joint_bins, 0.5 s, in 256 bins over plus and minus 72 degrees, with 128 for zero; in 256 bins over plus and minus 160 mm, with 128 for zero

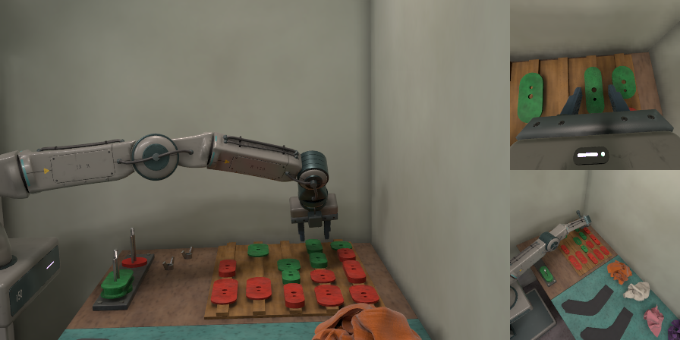R joints -14 78 -8 26 44 69 88, 784 282 55, 6 57 -82, 100 -1 6, 49. Torso joints 497. Base. Camera 655 -1321 478, -1 99 -16, 100 0 -3

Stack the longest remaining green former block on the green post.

128 129 128 128 128 127 128 115 128 128 128 128
